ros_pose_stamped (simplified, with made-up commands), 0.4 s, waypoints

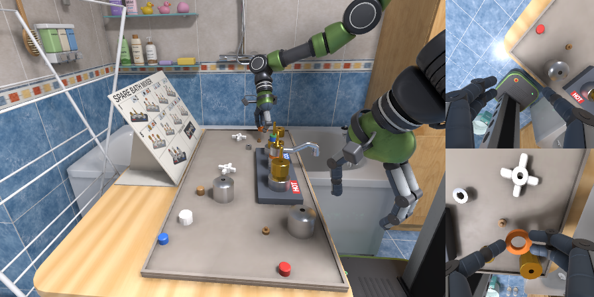R 519 -279 47, 2 -3 -100, 24 -97 3, 32, tips 0 -28 129, 12 21 131, -12 21 130. L 381 293 143, 0 0 -100, 61 -79 0, 74, tips 0 46 145, 12 -45 146, -12 -45 147. Base. Camera 567 650 406, 11 -90 -43, -99 -11 -3
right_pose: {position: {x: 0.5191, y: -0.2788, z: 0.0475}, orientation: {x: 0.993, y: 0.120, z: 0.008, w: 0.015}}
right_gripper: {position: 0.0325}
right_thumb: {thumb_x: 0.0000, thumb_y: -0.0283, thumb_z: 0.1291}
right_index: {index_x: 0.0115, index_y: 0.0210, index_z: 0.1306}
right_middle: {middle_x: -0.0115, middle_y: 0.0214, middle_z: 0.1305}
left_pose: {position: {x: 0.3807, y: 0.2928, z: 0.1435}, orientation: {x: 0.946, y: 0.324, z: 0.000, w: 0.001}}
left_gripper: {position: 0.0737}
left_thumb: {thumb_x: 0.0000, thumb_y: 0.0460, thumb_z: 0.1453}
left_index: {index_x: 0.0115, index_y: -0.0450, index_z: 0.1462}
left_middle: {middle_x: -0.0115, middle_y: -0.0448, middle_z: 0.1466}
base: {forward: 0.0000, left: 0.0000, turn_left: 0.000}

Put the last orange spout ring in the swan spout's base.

right_pose: {position: {x: 0.5115, y: -0.2259, z: 0.1122}, orientation: {x: 0.906, y: 0.399, z: 0.125, w: 0.070}}
right_gripper: {position: 0.0178}
right_thumb: {thumb_x: 0.0000, thumb_y: -0.0267, thumb_z: 0.1285}
right_index: {index_x: 0.0115, index_y: 0.0189, index_z: 0.1296}
right_middle: {middle_x: -0.0115, middle_y: 0.0193, middle_z: 0.1294}
left_pose: {position: {x: 0.3800, y: 0.2937, z: 0.1433}, orientation: {x: 0.946, y: 0.324, z: 0.000, w: 0.002}}
left_gripper: {position: 0.0738}
left_thumb: {thumb_x: 0.0000, thumb_y: 0.0461, thumb_z: 0.1448}
left_index: {index_x: 0.0115, index_y: -0.0454, index_z: 0.1461}
left_middle: {middle_x: -0.0115, middle_y: -0.0455, middle_z: 0.1464}
base: {forward: -0.0001, left: 0.0000, turn_left: 0.000}
